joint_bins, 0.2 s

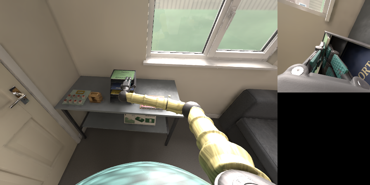R joints 58 27 102 92 152 -79 3, 953 -82 217, 96 -28 0, 0 0 -100, 6. Torso joints 694. Base. Head -11 43. Camera 132 -17 808, 72 -14 -68, -19 -98 0

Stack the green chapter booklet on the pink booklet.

127 130 127 139 128 120 125 0 128 128 128 128 128 128
